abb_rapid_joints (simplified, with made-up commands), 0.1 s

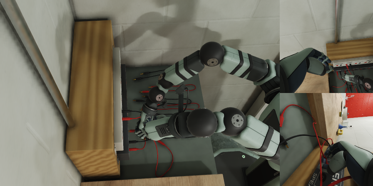R joints 119 11 4 83 -33 -8 -97, 629 -125 145, 56 0 -83, 1 100 0, 7, tips 15 25 91, 15 53 92, 5 36 62, -8 34 56. L joints 154 -1 33 49 30 -62 29, 585 26 587, 4 -61 -79, -92 -33 20, 9, tips 13 -29 105, 18 -50 105, 3 -50 105, -10 -51 102. Torso joints 751. Base. Camera 639 380 1363, -2 -50 -87, -100 6 -1
T_ROB_R: MoveAbsJ [119.5,10.7,3.9,82.7,-33.5,-8.3,-97.0], v10, fine, tool0;
T_ROB_R: g_MoveTo 6.7;
T_ROB_R: Set_thumb [14.7,25.4,90.6];
T_ROB_R: Set_index [15.1,52.9,91.8];
T_ROB_R: Set_middle [5.3,36.5,62.2];
T_ROB_R: Set_ring [-8.4,33.9,55.6];
T_ROB_L: MoveAbsJ [153.8,-1.0,33.4,49.2,30.0,-62.5,29.1], v10, fine, tool0;
T_ROB_L: g_MoveTo 8.5;
T_ROB_L: Set_thumb [12.8,-28.8,104.5];
T_ROB_L: Set_index [17.7,-50.0,105.1];
T_ROB_L: Set_middle [3.5,-49.8,105.2];
T_ROB_L: Set_ring [-10.5,-50.6,102.3];
Set_torso [751.2];
Set_base [0.0,0.0,0.0];

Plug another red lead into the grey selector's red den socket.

T_ROB_R: MoveAbsJ [119.2,10.7,3.9,82.7,-33.5,-8.2,-97.1], v20, fine, tool0;
T_ROB_R: g_MoveTo 0.0;
T_ROB_R: Set_thumb [14.7,29.7,90.3];
T_ROB_R: Set_index [15.1,47.8,91.7];
T_ROB_R: Set_middle [5.2,36.6,61.9];
T_ROB_R: Set_ring [-8.4,34.1,55.5];
T_ROB_L: g_MoveTo 8.9;
T_ROB_L: Set_thumb [12.8,-28.4,104.6];
T_ROB_L: Set_index [17.6,-50.6,105.5];
T_ROB_L: Set_middle [3.5,-50.0,105.3];
T_ROB_L: Set_ring [-10.5,-51.2,102.3];
